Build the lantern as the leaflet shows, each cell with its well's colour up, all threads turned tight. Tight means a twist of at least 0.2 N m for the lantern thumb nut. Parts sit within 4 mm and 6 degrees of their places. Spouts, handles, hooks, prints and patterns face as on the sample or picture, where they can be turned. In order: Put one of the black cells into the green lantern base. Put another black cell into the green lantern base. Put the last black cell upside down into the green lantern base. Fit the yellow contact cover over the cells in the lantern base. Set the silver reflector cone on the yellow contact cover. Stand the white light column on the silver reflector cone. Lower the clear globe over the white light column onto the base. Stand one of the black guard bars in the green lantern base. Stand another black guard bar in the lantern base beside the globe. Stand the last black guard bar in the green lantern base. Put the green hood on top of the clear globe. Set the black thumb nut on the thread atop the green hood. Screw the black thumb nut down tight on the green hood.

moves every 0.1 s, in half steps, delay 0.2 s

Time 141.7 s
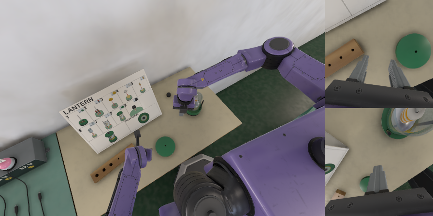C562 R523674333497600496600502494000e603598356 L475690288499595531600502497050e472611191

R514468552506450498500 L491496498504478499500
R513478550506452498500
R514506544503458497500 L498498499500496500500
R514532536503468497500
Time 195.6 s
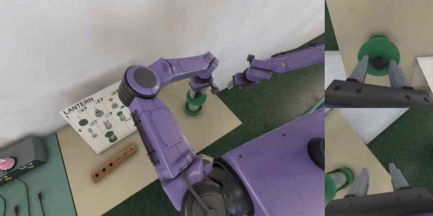C562 R594661365499594533600500503050e675587350 L544665355500600500405500467050e487577304

L439438498494500500500
L407456494491500498500
L383476490489500497500
L373494482488500495500
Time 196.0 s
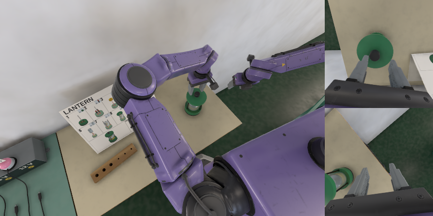C562 R594662366499594533600500503050e675587350 L539656355500600499405500468050e484572301

L373500476488500495500
L394502475489500497500
L417502475491500498500
L450502482494500500500
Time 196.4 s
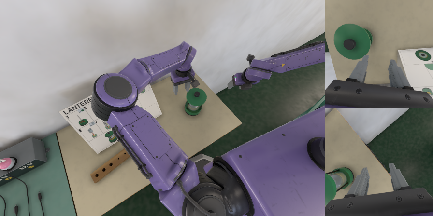C562 R594662366499594533600500503050e675587350 L520654353503600493405501468050e474571293

hold
hold
L498500501
hold
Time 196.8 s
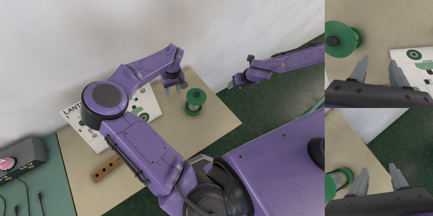C562 R594661365499594533600500503050e675587350 L512654350504599490405500468050e469572288

hold
hold
hold
hold
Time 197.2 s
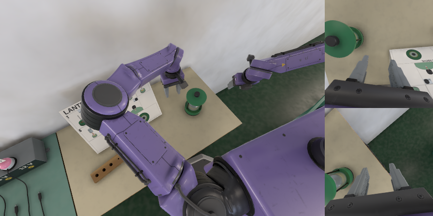C562 R594662366499594533600500503050e675587350 L512654350504599489405500468050e469571288

hold
hold
hold
hold
